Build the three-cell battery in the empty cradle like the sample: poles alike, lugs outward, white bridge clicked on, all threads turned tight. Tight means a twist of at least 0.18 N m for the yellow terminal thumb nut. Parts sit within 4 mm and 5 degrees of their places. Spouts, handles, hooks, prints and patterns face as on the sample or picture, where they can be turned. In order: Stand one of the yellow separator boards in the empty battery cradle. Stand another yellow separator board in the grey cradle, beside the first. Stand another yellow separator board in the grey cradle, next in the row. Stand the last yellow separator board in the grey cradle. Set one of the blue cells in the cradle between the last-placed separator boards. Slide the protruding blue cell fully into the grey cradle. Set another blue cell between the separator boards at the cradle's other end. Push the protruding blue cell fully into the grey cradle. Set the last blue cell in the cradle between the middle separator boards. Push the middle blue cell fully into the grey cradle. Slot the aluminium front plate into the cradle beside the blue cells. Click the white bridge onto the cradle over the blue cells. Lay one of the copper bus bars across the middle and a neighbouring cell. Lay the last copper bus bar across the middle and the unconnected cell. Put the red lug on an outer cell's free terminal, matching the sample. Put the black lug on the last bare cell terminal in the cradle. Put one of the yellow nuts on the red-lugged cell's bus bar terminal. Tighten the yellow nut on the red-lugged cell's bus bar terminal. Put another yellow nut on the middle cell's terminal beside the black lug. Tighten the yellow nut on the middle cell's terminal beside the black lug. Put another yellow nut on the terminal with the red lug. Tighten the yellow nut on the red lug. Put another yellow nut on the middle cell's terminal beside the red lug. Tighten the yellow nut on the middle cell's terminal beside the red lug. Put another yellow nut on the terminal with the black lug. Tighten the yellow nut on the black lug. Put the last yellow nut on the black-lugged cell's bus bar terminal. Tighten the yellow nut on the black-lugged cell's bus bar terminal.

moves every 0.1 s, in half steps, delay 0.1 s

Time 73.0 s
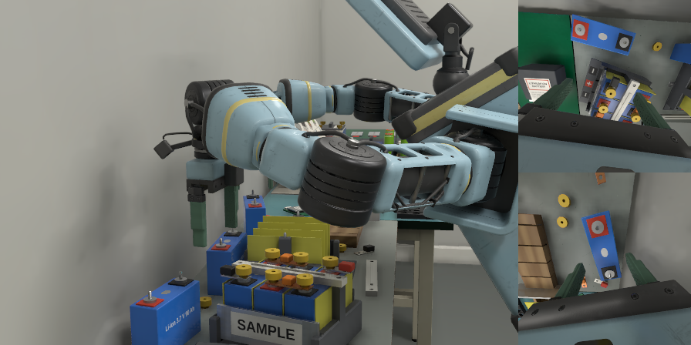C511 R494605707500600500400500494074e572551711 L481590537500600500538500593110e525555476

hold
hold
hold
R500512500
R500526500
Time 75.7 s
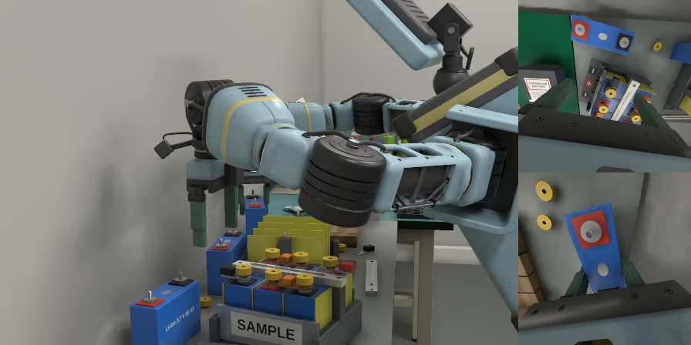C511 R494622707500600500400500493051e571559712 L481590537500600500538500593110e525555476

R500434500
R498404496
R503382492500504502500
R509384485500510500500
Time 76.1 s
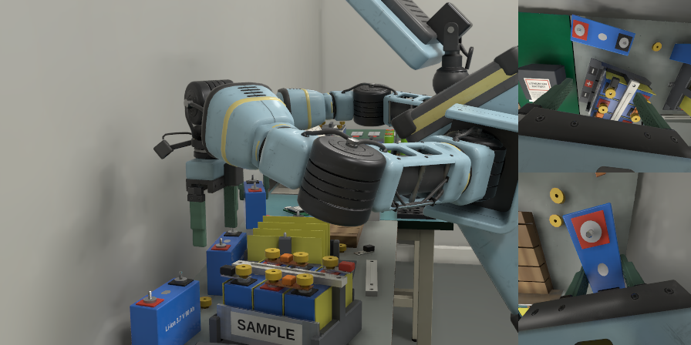C511 R494610707500600501400500494051e572553712 L481590537500600500538500593110e525555476

R520416472498522500500
R528456457498530498500
R534474453500536496500
R534476451498536496500
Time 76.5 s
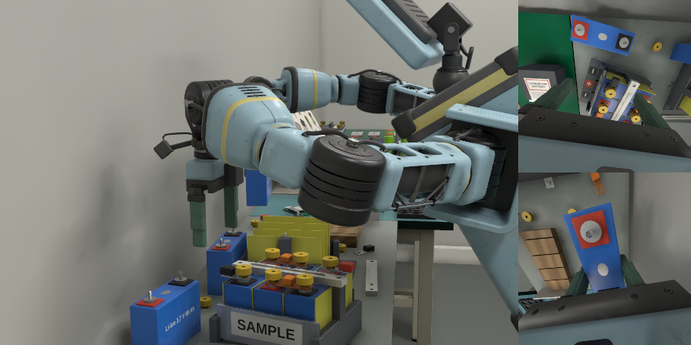C511 R498596700501600501401501511051e574545713 L481590537500600500538500593110e525555476

R534476449498536498500
R534478449498536498500
R534476451498538496500
R534476451498536496500
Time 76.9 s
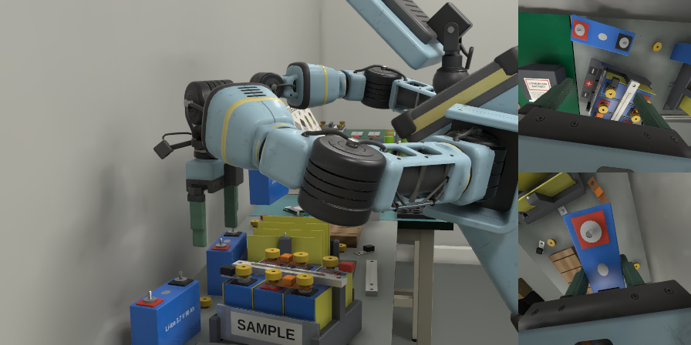C511 R505593690503600499408503538051e577542715 L481590537500600500538500593110e525555476

R532478449498536498500e508482501
R534478449496536498500e512480503
R534478451496536498500e510480501
R532478451498536498500e510482501
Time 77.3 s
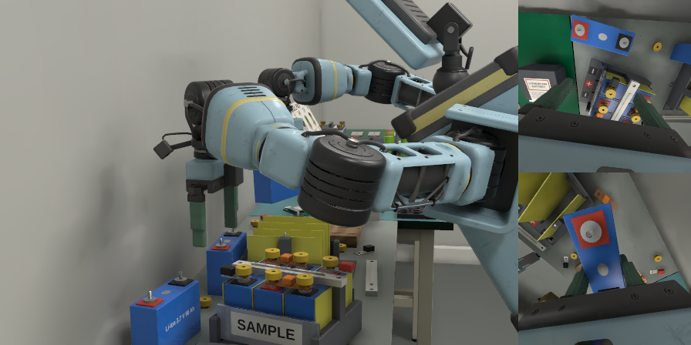C511 R512590679504600497422506562051e580539715 L481590537500600500538500593110e525555476

R532478451498538498500e508482499
R532476451496538498500e508482499
R534478451496536498500e510480499
R532476449496536498500e508480497
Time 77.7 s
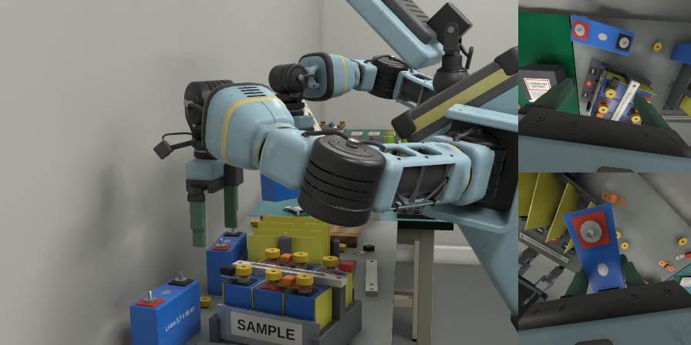C511 R519587669504600494442508581051e581536715 L481590537500600500538500593110e525555476

R532478449496536498500e506484497
R532478451496536500500e508478495
R532478451496536498500e508478495
R532478451496536498500e505478493
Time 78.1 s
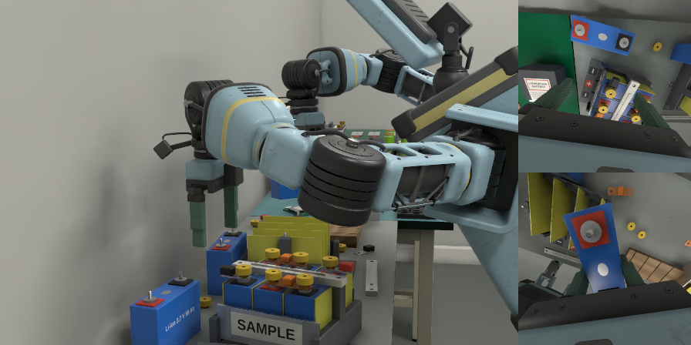C511 R526585658503599490466510593051e583532715 L481590537500600500538500593110e525555476

R532478451496536500500e507474491
R532478451498538500500
R532484451496538500500
R530496453496536502500
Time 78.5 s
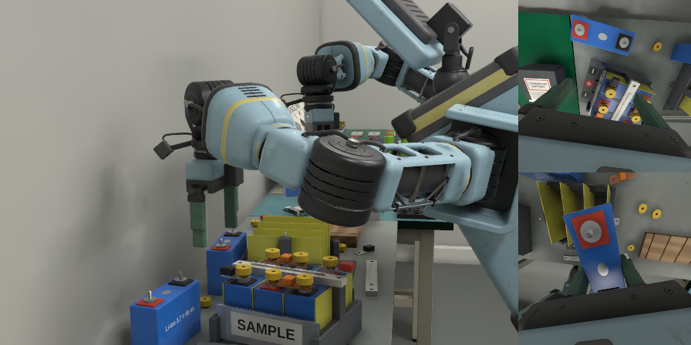C511 R533582647501599488493513599051e584527713 L481590537500600500538500593110e525555476

R528516457496532500500
R525532464498528500500
R516532474498520500500
R509520485498510500500
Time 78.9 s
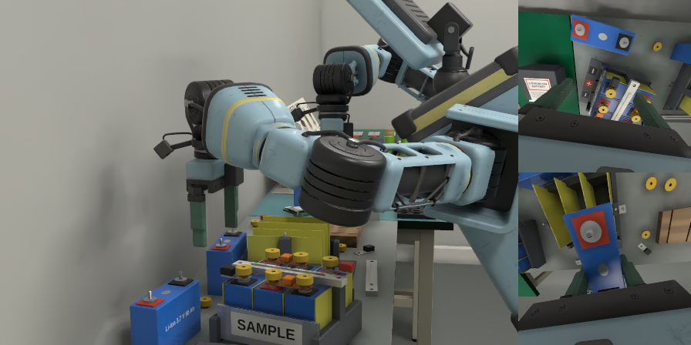C511 R538588639497599486516515598051e583525711 L481590537500600500538500593110e525555476

R503506494498504500500
R502498498500502502500
hold
hold
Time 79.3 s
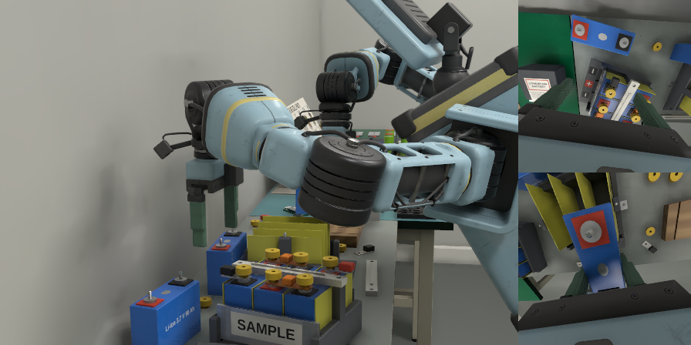C511 R539591637497599485519515597051e582526711 L481590537500600500538500593110e525555476

hold
hold
hold
R502490500
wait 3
R502498502
R502506502
R502510502e500504502
